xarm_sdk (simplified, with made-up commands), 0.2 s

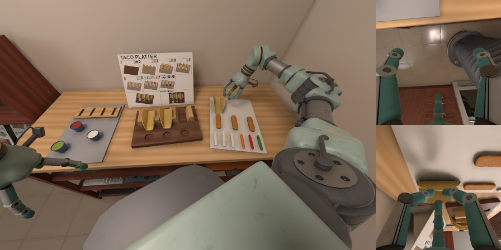R 510 -538 94, 20 28 -94, -44 88 17, 20, tips 0 -18 147, 16 9 146, -15 9 147. L 381 259 169, 0 0 -100, 0 -100 0, 142, tips 0 82 147, 71 -41 147, -71 -41 147. Base. Head -29 50. Camera 93 -38 554, 56 -31 -77, -48 -88 0
right.set_servo_cartesian([510.3, -538.5, 93.6, 169.7, 17.4, -156.7])
right.set_gripper_position(118)
right.move_thumb(0.0, -17.7, 146.6)
right.move_index(15.8, 8.8, 146.5)
right.move_middle(-15.4, 9.1, 146.8)
left.set_servo_cartesian([380.8, 259.4, 168.6, -180.0, 0.1, 0.1])
left.set_gripper_position(850)
left.move_thumb(0.0, 82.0, 146.6)
left.move_index(71.1, -41.0, 146.5)
left.move_middle(-71.1, -41.0, 146.5)
base.move(0.0, 0.0, 0.0)
head.move(-28.8, 50.3)

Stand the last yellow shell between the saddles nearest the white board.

right.set_servo_cartesian([511.6, -535.0, 84.8, 169.6, 17.4, -156.7])
right.set_gripper_position(123)
right.move_thumb(0.0, -17.8, 146.6)
right.move_index(15.8, 8.9, 146.4)
right.move_middle(-15.5, 9.1, 146.7)
left.set_servo_cartesian([380.7, 259.4, 168.6, -180.0, 0.1, 0.1])
base.move(-0.1, -0.1, 0.0)
